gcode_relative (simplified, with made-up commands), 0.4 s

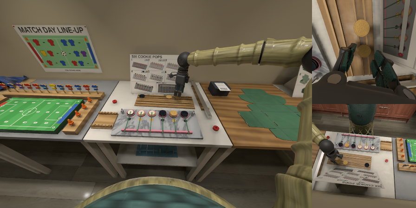R 777 -138 67, 1 1 -100, 91 -42 0, 52. Camera 134 3 503, 75 3 -66, 4 -100 0

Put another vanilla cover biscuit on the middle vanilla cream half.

G91 G1 X0.7 Y-0.4 Z-23.9 A-0.5 B0.0 C0.0 S52.0
